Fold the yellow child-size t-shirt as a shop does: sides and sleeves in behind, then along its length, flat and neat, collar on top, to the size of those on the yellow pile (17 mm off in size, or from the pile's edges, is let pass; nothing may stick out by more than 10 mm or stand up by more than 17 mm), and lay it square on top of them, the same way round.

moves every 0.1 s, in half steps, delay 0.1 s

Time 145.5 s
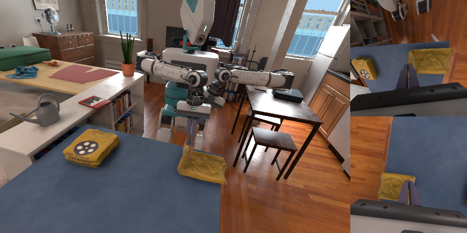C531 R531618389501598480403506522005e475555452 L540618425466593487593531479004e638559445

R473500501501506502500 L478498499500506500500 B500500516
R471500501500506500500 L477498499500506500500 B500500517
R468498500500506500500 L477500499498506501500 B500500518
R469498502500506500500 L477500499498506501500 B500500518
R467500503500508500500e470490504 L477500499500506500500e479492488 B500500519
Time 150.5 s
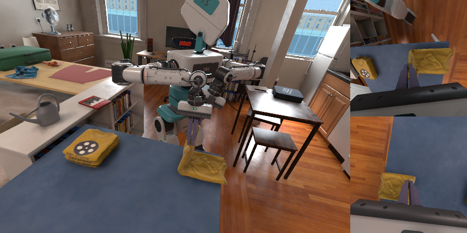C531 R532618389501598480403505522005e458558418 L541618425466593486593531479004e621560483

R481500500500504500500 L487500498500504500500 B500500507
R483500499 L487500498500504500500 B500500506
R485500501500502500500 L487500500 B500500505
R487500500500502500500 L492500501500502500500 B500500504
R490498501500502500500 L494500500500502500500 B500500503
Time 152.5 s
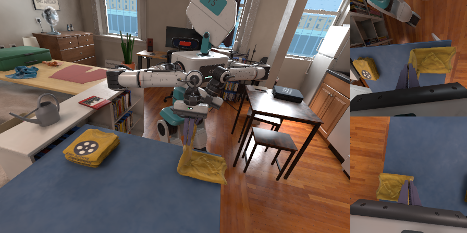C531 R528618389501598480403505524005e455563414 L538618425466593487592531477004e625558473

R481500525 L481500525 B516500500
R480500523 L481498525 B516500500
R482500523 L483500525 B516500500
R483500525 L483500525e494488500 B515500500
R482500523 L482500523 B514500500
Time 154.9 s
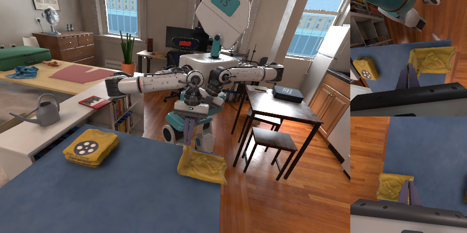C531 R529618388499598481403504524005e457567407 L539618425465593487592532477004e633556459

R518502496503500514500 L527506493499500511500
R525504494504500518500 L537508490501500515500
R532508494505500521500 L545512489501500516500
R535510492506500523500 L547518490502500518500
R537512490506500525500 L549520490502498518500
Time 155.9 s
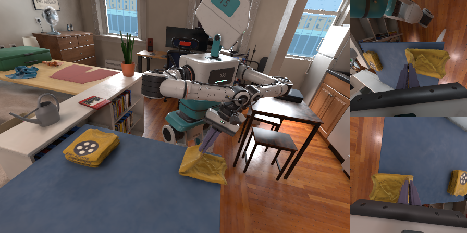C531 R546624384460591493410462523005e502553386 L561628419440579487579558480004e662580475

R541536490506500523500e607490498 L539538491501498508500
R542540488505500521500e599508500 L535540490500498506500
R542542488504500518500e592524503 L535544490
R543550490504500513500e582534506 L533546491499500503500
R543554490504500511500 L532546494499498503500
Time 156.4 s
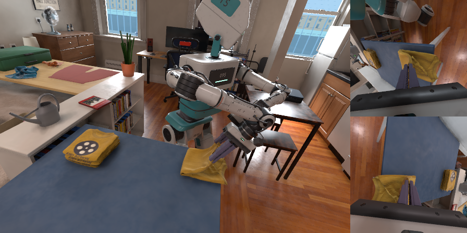C531 R558635381441581499421443520005e529556386 L571640416434574486575563481004e666590482

R539556489502500512500 L528546495501498502500
R535554490501498510500 L525544494501500502500
R529550492 L519540494
R523546494 L516536497e500512506
R518540496 L514532497
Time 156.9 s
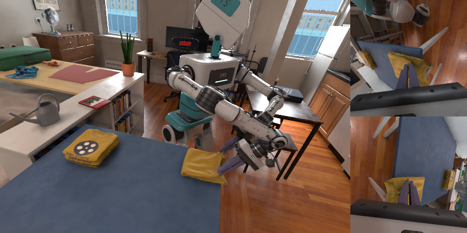C531 R567650379435576501426436519005e545569390 L578651415433573486574564481004e667596485

R513534496 L511526496
R511528496 L508522497
R508522497 L506518498
R506514498 L504512499
R504510499 L502506499
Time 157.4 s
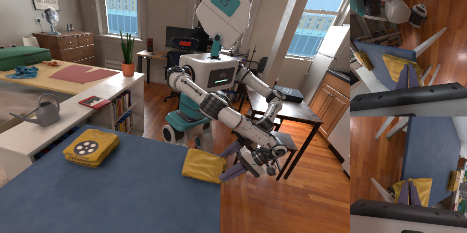C531 R571658378435576500425436519005e548574392 L580658414433573486574564481004e666599486

hold
L500502500
hold
R500500500
hold
R500500500501502502524 L500500500500500500524
hold
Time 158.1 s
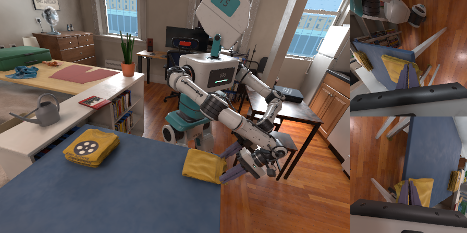C531 R571658378435576500426436519005e549575392 L580659414433573485574564481004e666599486

R500500500500500500500
hold
R500500500
hold
hold
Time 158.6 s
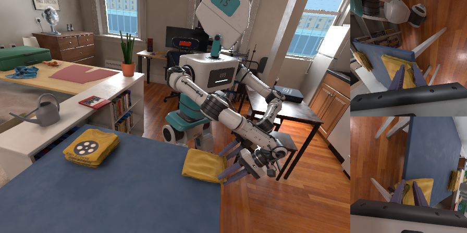C531 R571658378435576501426436519029e549575392 L580659414433573485574564481028e666599486

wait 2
R498500501
L498498501
R498498501
R498496501 L498496501
R500492500 L500494500
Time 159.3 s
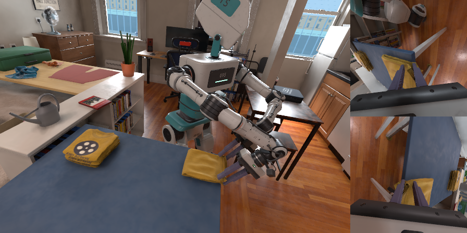C531 R571658378435576501426436519029e548574392 L580658414433573485574564481028e666599486

R504490499 L504490499
R510486499 L510484499
R516480497 L516480497
R520480496e516490509 L518480496
R518482496e520490510 L517480494
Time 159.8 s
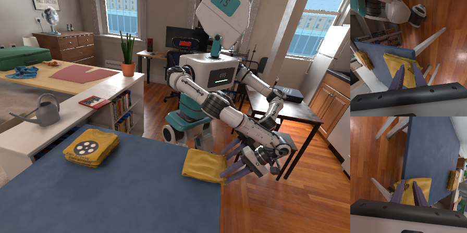C531 R574654377435576501426436519029e551573393 L583654414433573485574564481028e668597487

R515484495 L515484495
R511488496 L511490496
L506496498
hold
R500500500
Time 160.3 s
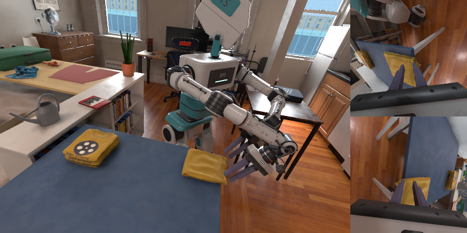C531 R576651377435576501426436519029e553572394 L585651413433573485574564481028e668595487

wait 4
R500500500500500500540 L501500502500500500540
R500500500500500500540 L501500502500500500540
R500500500500500500540 L502500499500500500540
R500500500500500500540 L500500500500500500540
R500500500500500500540 L500500500500500500540
R500500500500500500540 L500500500500500500540
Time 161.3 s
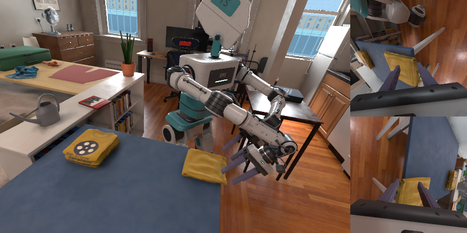C531 R576651377435576501426436519072e553572394 L585651413433573485574564481068e669595487

R500500500500500500540 L500500500500500500540
R500500500500500500530 L500500500500500500540
L500500500500500500540
L500500500500500500540
L500500500500500500540
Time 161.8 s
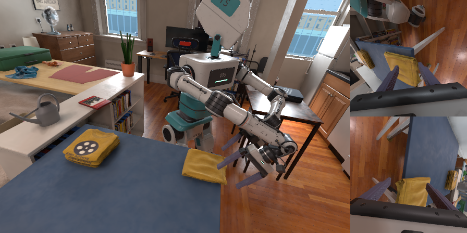C531 R576651377435576501426436519124e553572394 L586651413433573485574564481068e669595487

L500500500500500500540
L500500500500500500539
hold
hold
hold
hold
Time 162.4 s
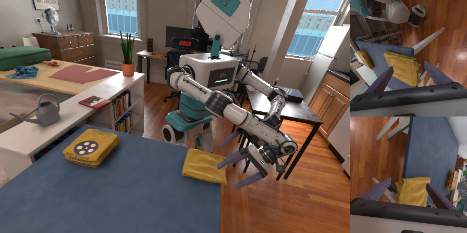C531 R576651377435576501426436519124e553572394 L585651413433573485574564481119e669595487

hold
L499500498
R503504501 L500504494
R501510502 L498508488
R489522506 L485520492
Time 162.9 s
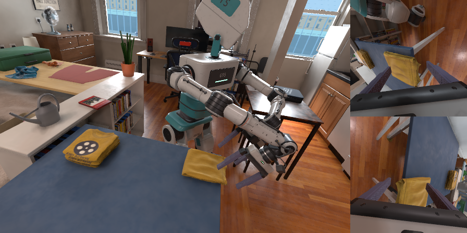C531 R576652377435576501426436519124e553572394 L585652411433573486574564481124e668596486

R475532508 L472532497
R465540510 L462542500
R463544510 L461544503e481518487
R465540510 L466540505
R473528507 L474528504
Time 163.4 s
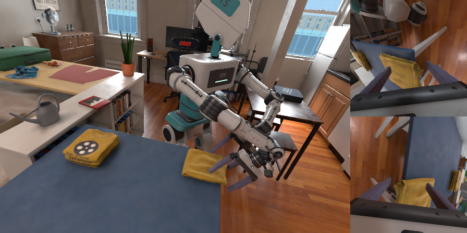C531 R568663379435576501426436519124e547576391 L576663412433573486574564481124e663601483

R479510507 L479510505
R483494506 L483494506
R492478503e490476495 L491480503
R500470500 L498470501
R500466500 L500466500
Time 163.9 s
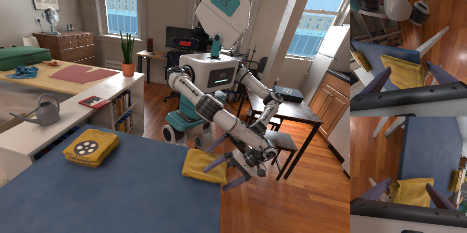C531 R565660381435576501426436519124e543573389 L572660413433573485574564481124e662600482

R496468501 L498468501
R492470501 L492470503
R490474501 L491474503
R491478503 L490478501
R491484503 L490484501
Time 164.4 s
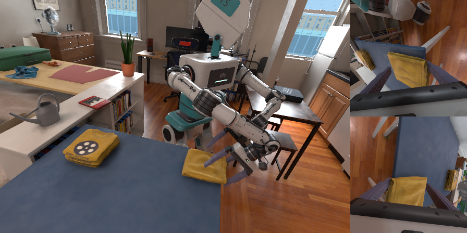C531 R563653381435576501426436519124e540568388 L571653413433573485574564481124e663596481

R492492501 L494492502
hold
R500500500 L500500500
hold
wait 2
R504504499500500500493 L502504499500500500493
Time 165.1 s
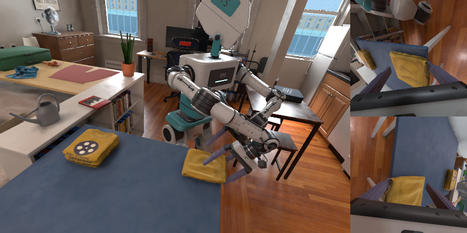C531 R562652381435576501426436519124e539567387 L570652413433573485574564481124e663596481

R508506497 L506506498
R510508499 L512508498
R512510498 L514510497500500500493
R513512496500500500493 L513512496
R513512496 L511512496500500500493
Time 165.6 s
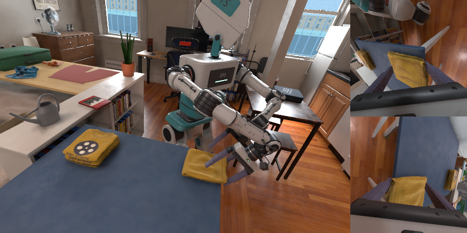C531 R564654380435576501426436519111e542570389 L573654413433573485574564481110e663597482

R512510498500500500493 L512510498
R512510498 L514510497500500500493
R511510496500500500493 L513510496
R511510496 L511510496500500500493
R508506497499500498493 L508506497
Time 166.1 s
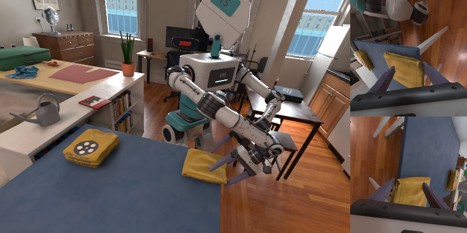C531 R568657380434575501426435519097e546572390 L576657412433573486574564481089e664599483

R504504501 L504504499500500500493
R502502499500500500493
L500500500500500500493
R500500500500500500493 Le504492499
L500500500500500500493
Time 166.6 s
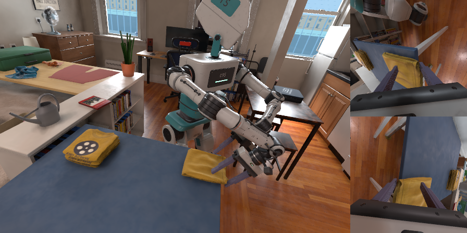C531 R568657380435576501426436519076e546573390 L577657412433573485574564481075e664599483

R500500500500500500493
L500500500500500500493
R500500500500500500493
L500500500500500500493
R500500500500500500493
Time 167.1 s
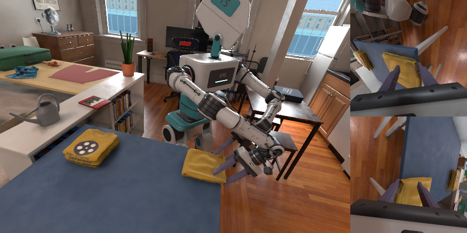C531 R568657379435576501426436519062e546573390 L577657412433573486574564481054e664598483

L500500500500500500494
R500500500500500500493
hold
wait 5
R500502500500500500493 L500502500500500500493
R500504500 L502504499
